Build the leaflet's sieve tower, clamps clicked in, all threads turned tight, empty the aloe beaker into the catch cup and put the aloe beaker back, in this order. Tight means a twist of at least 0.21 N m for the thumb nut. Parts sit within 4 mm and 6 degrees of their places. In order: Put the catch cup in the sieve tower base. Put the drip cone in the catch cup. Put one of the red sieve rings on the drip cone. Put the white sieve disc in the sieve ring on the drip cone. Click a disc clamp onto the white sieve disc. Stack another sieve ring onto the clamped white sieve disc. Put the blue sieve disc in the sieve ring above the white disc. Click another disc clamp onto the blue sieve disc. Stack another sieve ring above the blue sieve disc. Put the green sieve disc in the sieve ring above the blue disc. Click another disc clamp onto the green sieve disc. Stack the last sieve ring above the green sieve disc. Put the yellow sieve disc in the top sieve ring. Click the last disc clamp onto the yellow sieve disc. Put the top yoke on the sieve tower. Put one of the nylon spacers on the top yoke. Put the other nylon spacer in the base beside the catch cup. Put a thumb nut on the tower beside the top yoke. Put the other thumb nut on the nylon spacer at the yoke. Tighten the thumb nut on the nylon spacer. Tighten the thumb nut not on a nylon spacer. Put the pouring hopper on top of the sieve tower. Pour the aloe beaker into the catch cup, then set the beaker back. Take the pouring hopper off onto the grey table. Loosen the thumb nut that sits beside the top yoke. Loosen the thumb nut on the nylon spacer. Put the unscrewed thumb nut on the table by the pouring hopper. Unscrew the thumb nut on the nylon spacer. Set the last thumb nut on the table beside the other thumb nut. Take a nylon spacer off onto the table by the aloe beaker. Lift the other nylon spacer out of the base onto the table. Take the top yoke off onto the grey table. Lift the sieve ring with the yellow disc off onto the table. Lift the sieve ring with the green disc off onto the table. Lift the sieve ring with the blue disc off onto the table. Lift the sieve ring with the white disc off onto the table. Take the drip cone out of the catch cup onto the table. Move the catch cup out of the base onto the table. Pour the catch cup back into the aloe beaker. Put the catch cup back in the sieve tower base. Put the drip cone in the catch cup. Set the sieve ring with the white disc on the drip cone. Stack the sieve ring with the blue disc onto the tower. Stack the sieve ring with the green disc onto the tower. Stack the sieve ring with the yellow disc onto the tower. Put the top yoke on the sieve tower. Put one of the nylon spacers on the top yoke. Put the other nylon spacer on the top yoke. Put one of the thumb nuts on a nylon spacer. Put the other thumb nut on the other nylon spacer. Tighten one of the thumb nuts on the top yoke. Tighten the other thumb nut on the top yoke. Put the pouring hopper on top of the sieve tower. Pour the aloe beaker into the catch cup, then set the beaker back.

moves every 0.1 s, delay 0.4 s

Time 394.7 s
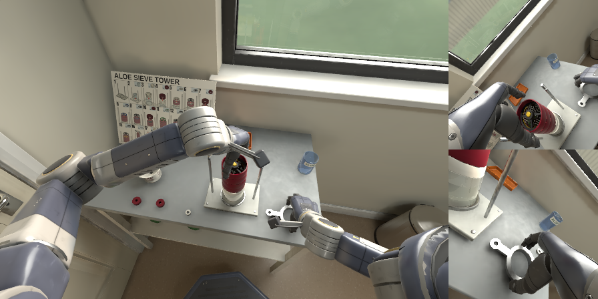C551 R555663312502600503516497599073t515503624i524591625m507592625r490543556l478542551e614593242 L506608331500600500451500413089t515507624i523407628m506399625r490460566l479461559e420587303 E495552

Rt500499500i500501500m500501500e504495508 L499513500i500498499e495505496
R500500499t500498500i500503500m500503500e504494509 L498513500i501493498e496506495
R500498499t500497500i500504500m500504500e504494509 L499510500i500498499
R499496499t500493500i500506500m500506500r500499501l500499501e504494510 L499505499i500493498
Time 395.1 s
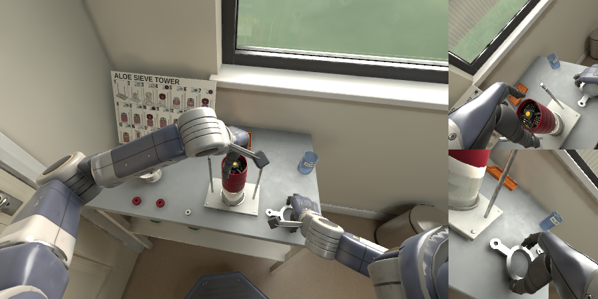C551 R555663312502600503516497599074t515503624i524591625m507592625r490543556l478542551e614593242 L506609331500600500451500413089t515507624i523407628m506399625r490460566l479461559e420587303 E495552

R499491499t500491500i500508500m500507500r500500503l500500503e506490513 Li500498499
R500480499r500499504l500499504e508485513 Li501492497
R501471502500499500500r500497505l501498506e509481510 L499499499i501492497
R502466508499495501500r500498506l501499503 Li501491496
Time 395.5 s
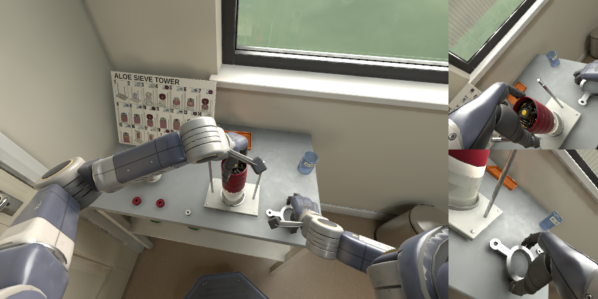C551 R555663312502600503516497599081t515500624i524595625m507596625r490543556l478542551e616591246 L506614332500600500451500413089t515507624i523406628m506399625r490460566l479461559e419590301 E495552

R503466513499491501500 Li500498498
R502469517499490501500l500500502 Li500499499
R500474518499491501500r500500502e507472513
R499481514499494501500e503481511
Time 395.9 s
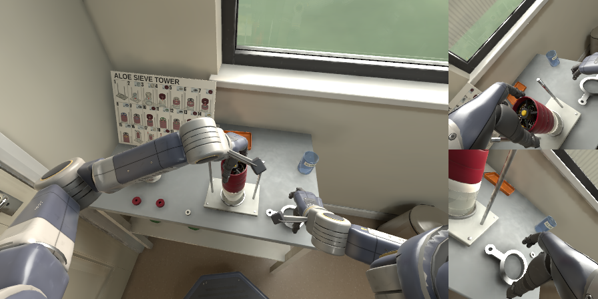C551 R556653313502600502515497599096t515491624i524602625m507602625r490541561l478540556e619585251 L506614331500600500451500413091t515507624i524403627m506399625r490460566l479461559e419590301 E495552

R499488509500497501500e502488507
R499494504l501499501e501495503
R499498500500499500500
hold
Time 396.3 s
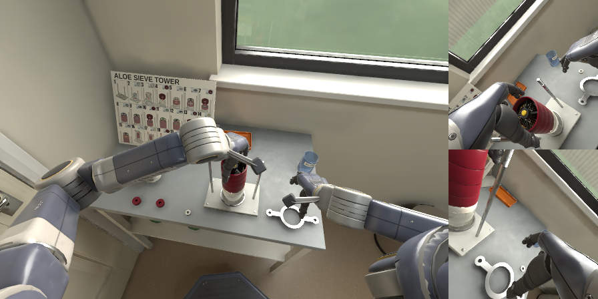C551 R556641320500600501501499600096t515491624i524602625m507602625r490541565l478540558e623571256 L506614331500600500451500413093t515507624i524400625m506399625r490460566l479461559e419590301 E495552

hold
Rt500503500i500498500m499499500 L499500499t500492500i500507500m500507500
R500499499t500507502i500496501m499497500r500500499l500500499 L499501499t500487500i500512500m500512500
Rt500503501i500498501m500498501r500499500l501500500 Lt499488500i500512500m500512500
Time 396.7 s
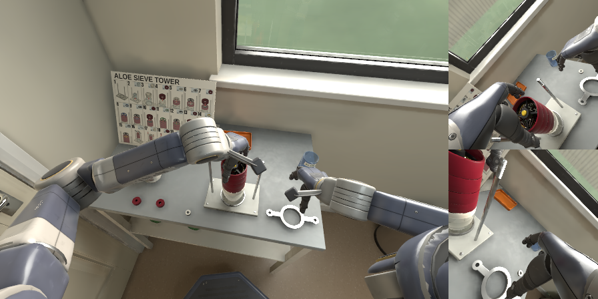C551 R556639322500600500499500600096t515491624i524602625m507602625r490540566l479539560e624567258 L506614331500600500451500413093t515507624i524400625m506399625r490460566l479461559e419590301 E495552

R499500499t500499500i499500500m500499500r500500501l501500500 Lt500496500i500501500m500502500
Ri500501499r500500501l500500501 Lt500492500i500503500m500503500r500500498l500500498
Lt501487501i499505501m500505500r500500497
L499498499t500488500l501500497
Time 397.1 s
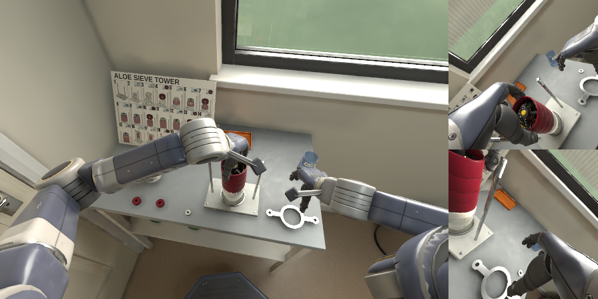C551 R557639322500600500499500600090t515495625i524600626m506600625r490540566l479539559e624567258 L506615331500600500451500413074t516498624i524409625m506408625r490460566l479461559e419590301 E495552

L499496499t500488500i499507500m500508499r500500497
L499494499r500500497l501499497
R499498499 L499494499i500507500
R494494500 L499493499i500506500m501506500r500500497l500500498
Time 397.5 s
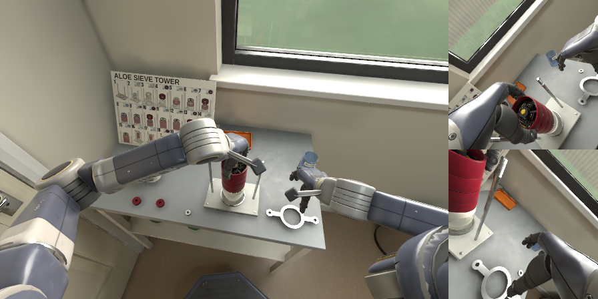C551 R556639322500600500499500600092t515493625i524600625m506600625r490540566l479539560e624567258 L506615331500600500451500413070t516495625i524410626m506409625r490460564l479461558e419590300 E495552

R487489501500499500500 L499492499l500500498
R477481504500498500500 L499491499r500499497l500500498
R469473506500497500500 L499491500
R464468507500496499500 L497494507
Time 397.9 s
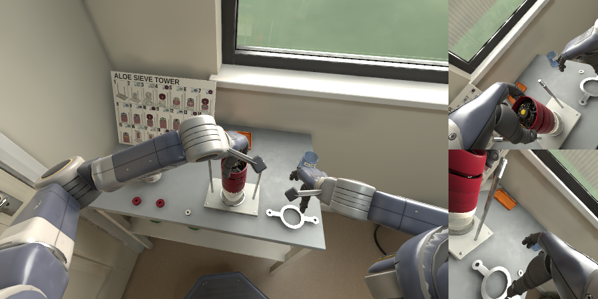C551 R556639322500600500499500600092t515493625i524601625m506600625r490540566l478539560e624567258 L505613331500600500451500413070t515495624i524411625m506410625r490460561l479460555e419589301 E495552

R462466507500496499500e484492553 L494496516r500499498l500499499
R461465508500496500500e478490553 L490497529501502500500
R460467508500495500500e475489550 L485498540501505499500
R456475508500495500500e467492551 L477506543500507499500m500507499r499499499l500499499
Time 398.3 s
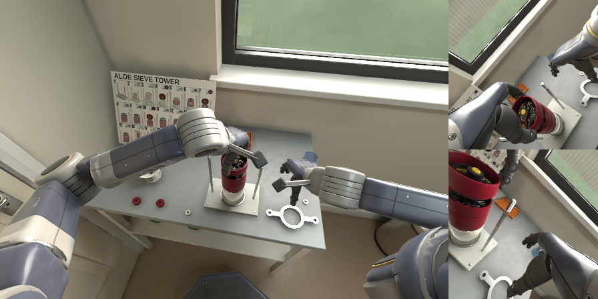C551 R546629325500600500495500600092t515493625i524601625m506600625r490540566l478539560e622567268 L505609332500600500451500413070t515495624i524411625m506410625r490459558l479460553e419588302 E495552

R452484507501496500500e459496551 L471516540500507500500
R452495506501496500500e457502544 L467527530501507500500
R456504504500496500500e458504535 L466535521501507500500
R467507502 L468541513501508500500
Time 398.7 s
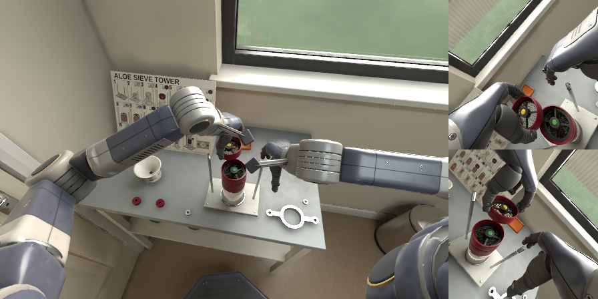C551 R529615328500600500488500599092t515493625i524601625m506600625r490540566l478539560e612563291 L500609346500600500446500416070t515495624i524411625m506410625r490458556l478459552e417586302 E495552

R480505500500498500500 L471544508500508500500e488519478
R491502499 L474546505500507500500e491517479
L475547504501507500500t501487500r500499500e494516481
L476546503501507500500
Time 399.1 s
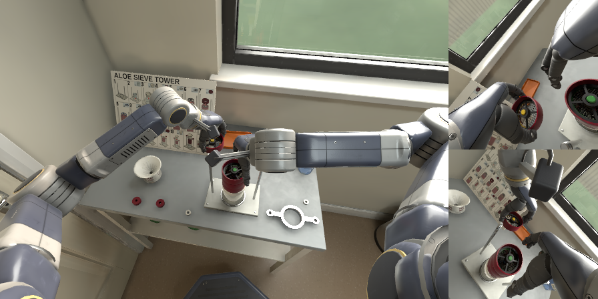C551 R509614331500600500483500598092t515493625i524601625m506600625r490540566l478539560e595563310 L487621359500600500438500422070t515495624i524411625m506410625r490458556l478458551e410590295 E495552

L477543502500507500500
L483532501500505500500
L489520501501503500500
L495509500501502500500
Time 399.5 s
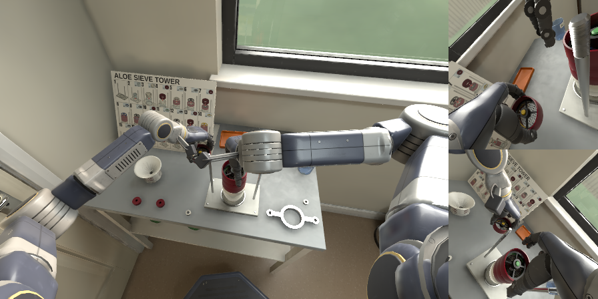C551 R506615331500600500482500598092t515493625i524601625m506600625r490540566l478539560e589564313 L475643361500600500429500429070t516495624i524411625m506410625r490457556l478458551e405598286 E495552

hold
hold
R500500499
hold
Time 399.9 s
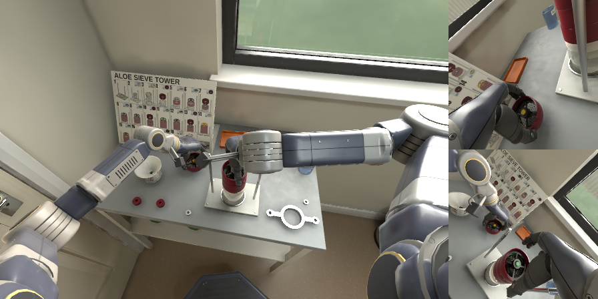C551 R506615331500600500481500598092t515493625i524601625m506600625r490540566l478539560e589564313 L468655362500600500425501434070t516495624i524411625m506410625r490457556l478458551e406603281 E495552

hold
hold
hold
R500505499 L500504499
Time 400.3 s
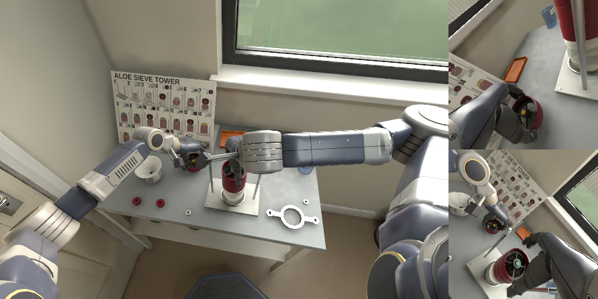C551 R506615331500600500481500598092t515493625i524601625m506600625r490540566l478539560e589564313 L468655362500600501424501435070t516495624i524411625m506410625r490457556l478458551e406603281 E495552

R500512499 L500509499
R501513500 L500511499
R501511500 L500509499
R500506499 L501505499
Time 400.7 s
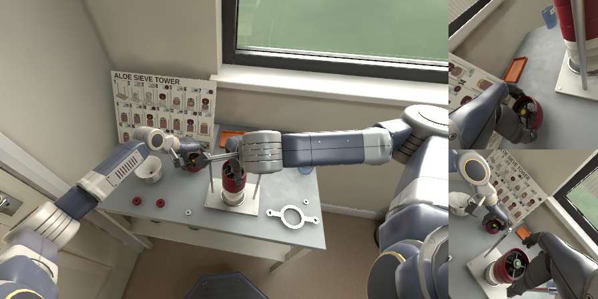C551 R506616331500600500481500598092t515493625i524601625m506600625r490540566l478539560e589564313 L468656362500600501424501435070t516495624i524411625m506410625r490457556l478458551e406603281 E495552

hold
hold
hold
R500500499t500503500i500494500m500496500 Lt501490500i499504500m500504500
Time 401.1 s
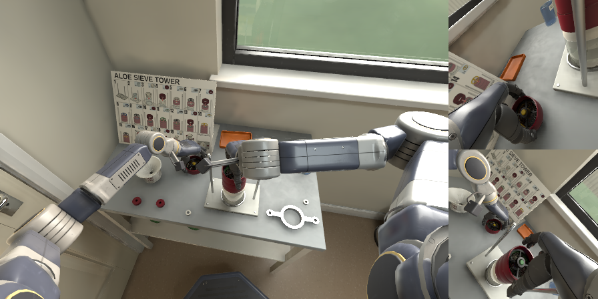C551 R506621331500600500481500598092t515493625i524601625m506600625r490540566l478539560e589567313 L468660362500600500424501435070t516495624i524411625m506410625r490457556l478458551e407605280 E495552

Rt500511500i500486501m500488500 L500499499t500497500i500501500m500502500
R500500499i500488500m500488500 L500497499500500500500t500501500i500499500m500499500
Rt500510499i500495500m500495500 L500496499t500502500i500498500m500498500
Rt500498500 L500496499t500503500i500497500m500497500
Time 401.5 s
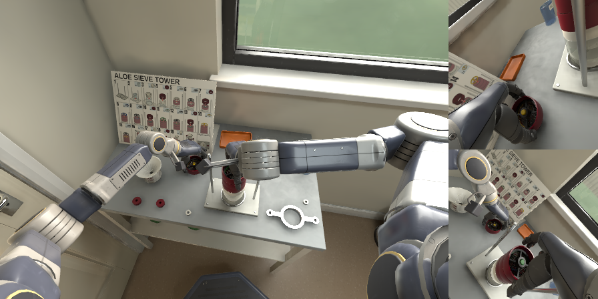C551 R506621331500600500481500598092t515493625i524600625m506600625r490540566l478539560e589568313 L468660362500600500424500435070t516495624i524411625m506410625r490457556l478458551e407605281 E495552

Rt500502500i500499500m500498500r500500499l500500499 Lt500504500i500496500m500496500
Rt500506501i499495501m500494500r500500497l501500497 Lt500509500i500491500m500491500r500502504l500502504
Rt500512500i499493500m500492499 Lm500493500r500501503l500501503
R500498499r500500497 Lm500495500r500502507l501502506
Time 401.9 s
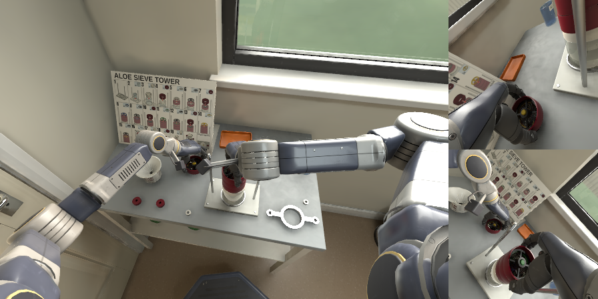C551 R506621331500600500481500598072t515503624i524589625m506590625r490540566l478539560e589568313 L468659362500600500424500435074t516498624i524409625m506408625r490457556l478458551e407604281 E495552

R500497499t500512500r500500497l501500497 L500497499r500500504
R500495499i500495500r500500497 L500488499r500500504l500500503e496493504
R500494499r500500497 L500478498t499500500r500500502l500500502
R500493499r500500497l500500498 L502471493500498500500r500500502
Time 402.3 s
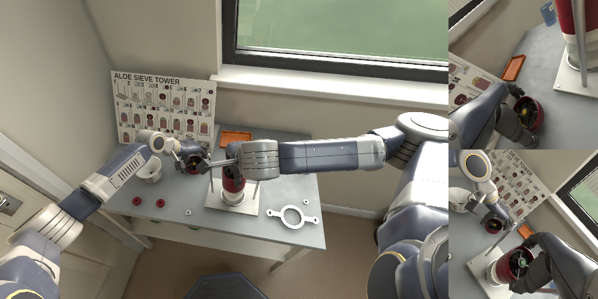C551 R506621331500600500481500598070t515503625i523587626m506588625r490540564l479539557e589568313 L468659362500600500424500435091t516506624i524400625m506400625r490458559l478460554e407604281 E495552

R500493498 L504467487500496500500
R500491498r500501497l500501498 L506461480500495500500r500500502l501500501
R501491500 L507456476500494500500e488491498
R505494504501502500500e504494499 L509454474499493500500r500501501e489488502
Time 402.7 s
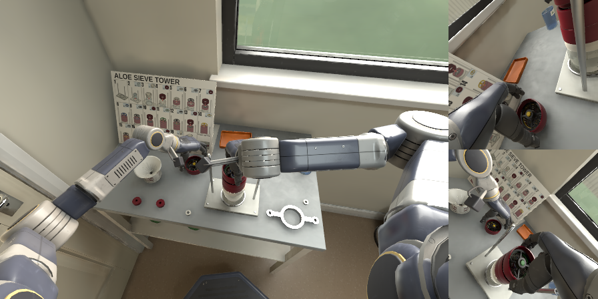C551 R506619331500600500482500598070t515503624i524587625m506588625r490540561l479539555e589567313 L468653362500600500424500434092t515507624i524400625m506400625r490459564l478461558e405602281 E495552

R511496510500504500500r499501499l500501499 L511455473499493500500
R520497521500507500500 L516457473500493500500
R528498529500510500500 L522460473500493500500
R533503533500512500500r500501499l500501499e519499486 L531468474499494501500
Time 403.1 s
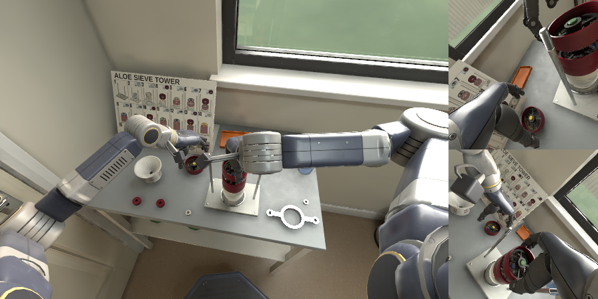C551 R506616332500600500482500598070t515503624i524587625m506588625r491541558l479540552e589565313 L471635353500600501430501428092t515507624i524400625m506400625r490459566l479461559e401600280 E495552

R534511534500512500500e515502487 L539477476499494501500
R532520533501512500500e511508489 L545488479499494500500
R529527531501513500500e507513492 L546498481499493500500
R527531529501513500500e501516495 L539511483500494500500
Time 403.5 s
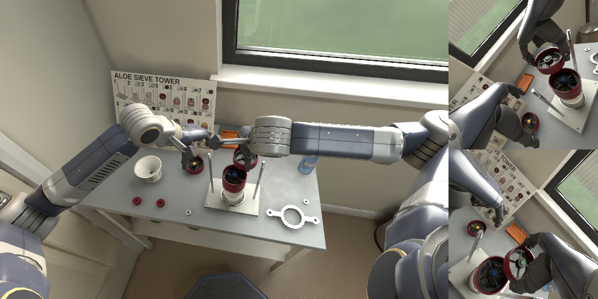C551 R516615342500600500494500600070t515503624i524587625m506588625r490541557l479541552e595564309 L479617342500600501438501421092t515507624i524400625m506400625r490460566l479461559e400595283 E495552

R525534526500512500500e499517496 L529520487500495499500
R524534526500512500500e497517498 L519521491500496499500
R525533527501513500500e494517500 L511516495
R525532527501512499500e493516501 L505508497500499500500
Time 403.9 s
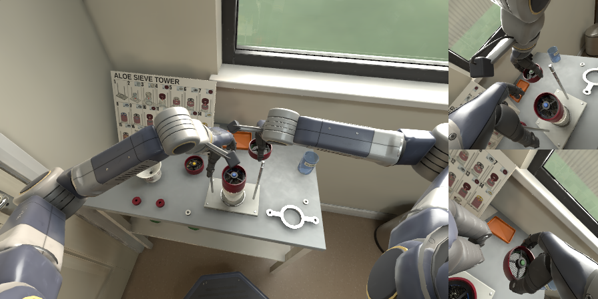C551 R529625357500600500513500599070t515503624i524587625m506588625r490542556l478542551e600567304 L498613333499600500446499416092t515507624i524400625m506400625r490460566l479461559e411592295 E495552

R526531527501512499500e491515502
R525530527500512500500e489514504
R523527524500511500500e488512505
R517519518501508500500
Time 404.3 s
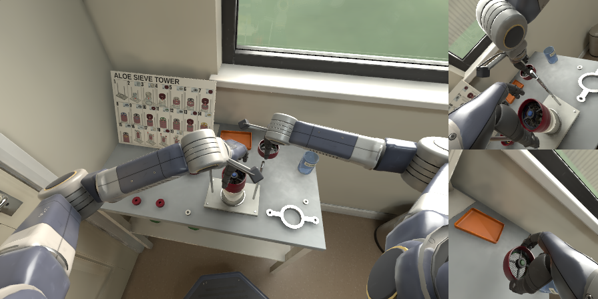C551 R540640369500600500531500595070t515503624i524587625m506588625r490542556l478542551e599574303 L506621331500600500450500413092t515507624i524400625m506400625r490460566l479461559e418595297 E495552

R510511511501505500500
R505504505
hold
hold
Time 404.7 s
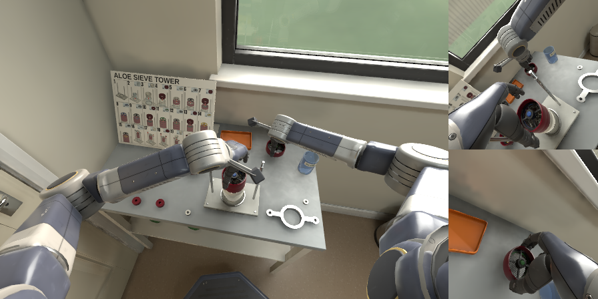C551 R551653380500600499547500588070t515503624i524587625m506588625r490542556l478542551e595580304 L506621330500600500451499413092t515507624i524400625m506400625r490460566l479461559e419595297 E495552

Rt502512500r500501499
hold
hold
hold
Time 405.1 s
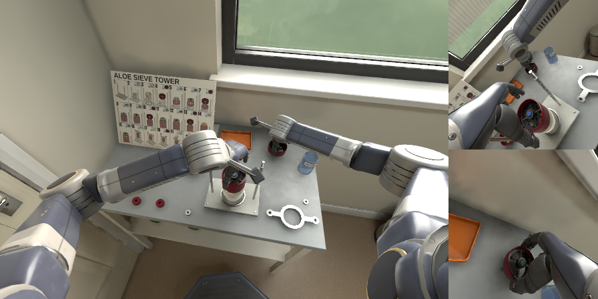C551 R553655383500600500549500587070t515503624i524587625m506588625r490542556l478542551e593582305 L506621330500600500451499413092t515507624i524400625m506400625r490460566l479461559e419595297 E495552

Rt500511500
R499498499
hold
hold
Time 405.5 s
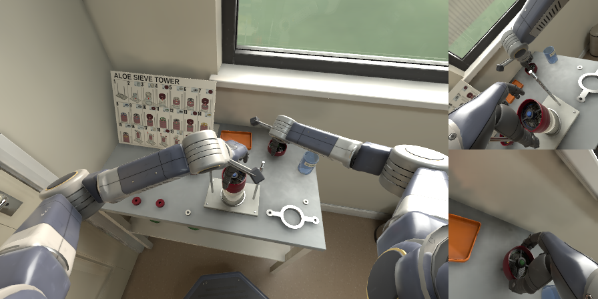C551 R553655383500600500549500587070t516503624i524587625m506588625r490543556l478542551e593582305 L506621330500600500451499413092t515507624i524400625m506400625r490460566l479461559e419595297 E495552

hold
R499504499 L499506499
R499509498t499512500m500495500 L499513500
R499511498 L499515500
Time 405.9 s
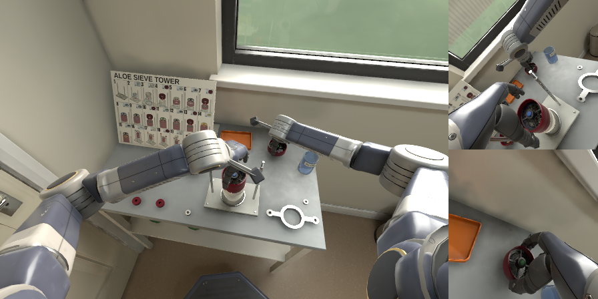C551 R553655383500600500549500587070t516503624i524587625m506588625r490543556l478542551e593582305 L506621330500600500451499413092t515507624i524400625m506400625r490460566l479461559e419595297 E495552

R500509499 L499512500e498503496
R500505499 L499506499e498500499
hold
L500500499
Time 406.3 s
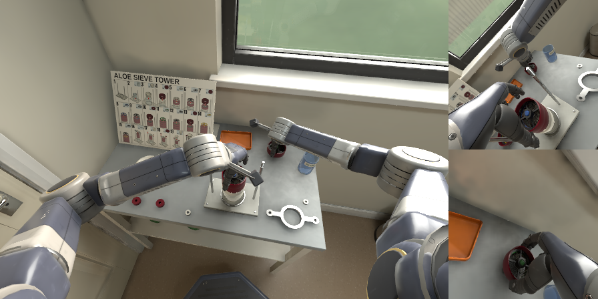C551 R552658383500600500549500587070t516503624i524587625m506588625r490543556l478542551e593583305 L506625331500600500451499413092t515507624i524400625m506400625r490460566l479461559e419597296 E495552

R500501499
Rt500508501i500496500m500495500 Lt500496500i499504500m500504500
R500500499t500503500i500499500m500498500 Lt500488500i499512500m500512500
Rt500499500i500501500m500501500 Lt500488500i500512500m500512500
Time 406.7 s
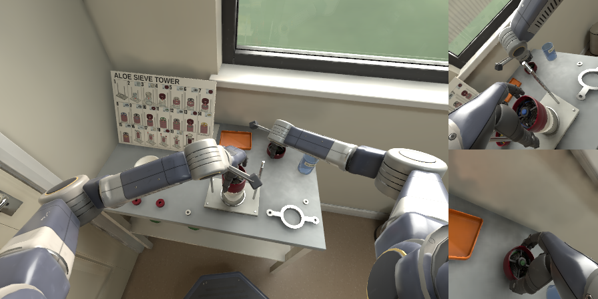C551 R553659383500600500549500587070t515503624i524588625m506588625r490543556l478542551e592584305 L506628331500600500451499413092t515507624i524400625m506400625r490460566l479461559e418598295 E495552

R500498499t500498500i500503500m500503500 L500500499t500498500i501500500m500501500
R500496499t500497500i500504500m500504500 Lt500496500i500502500m500502500r500500499
Rt500496500i500504500m500505500 Lt500491501i499504501m500504500r500500497l500500497
Rt500492500i500510500m500510500r500499504l500498504 L499499499t501487500i499508500m500507499l501500497
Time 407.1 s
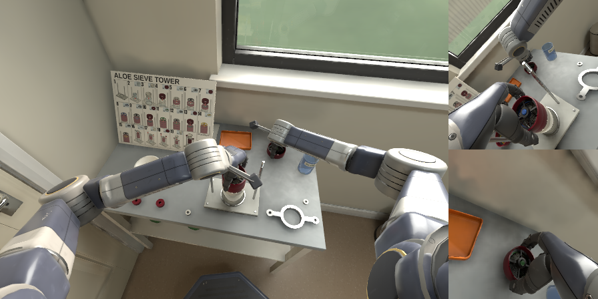C551 R553659383500600500549500587071t515502624i524588625m506588625r490543556l478542551e592584305 L506628331500600500451499413077t515500625i523408626m506407625r490460566l479461559e418598295 E495552

Rt500494500m500508500r500499503l500499503 L499498499r500500497
Rr500498507l501498506 L499496499m500506500r500500497l501499498
R499499499r500499504l500500503 L500495499l500500498
Rl500500503 L500494499t500489500r500500497l500500498
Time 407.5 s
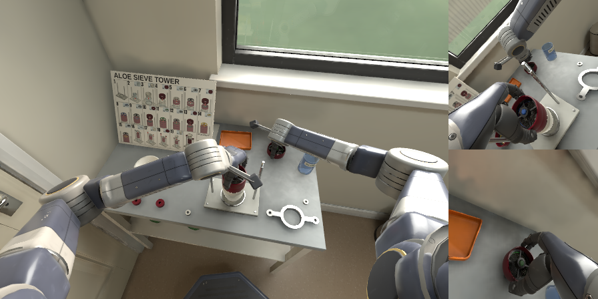C551 R553659383500600500549500587079t515498624i524592625m506593625r490543556l478542551e592584305 L506628331500600500451499413071t515496625i524410626m506410625r490460564l479461558e418598295 E495552

Rr500500502l500500502 L499493499r500500497l500500498
Rr500500502 L499492499
Rr500500502 L499491499r500499497l500499498
Rr500500502l500500501 L499491500
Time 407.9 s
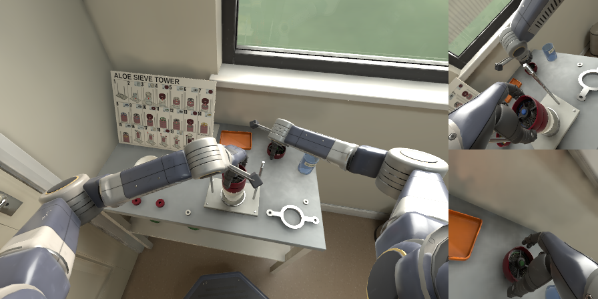C551 R553659383500600500549500587092t515493624i524600625m506600625r490541562l478540556e592584305 L506626331500600500451500413070t515496625i524410625m506410625r490460561l479460555e418597295 E495552

L498494506
R499497499 L496497514r500499499l500499499
R499486499r500500501e502492502 L493498527
R498474497500498500500l501499501e506486502 L489498537
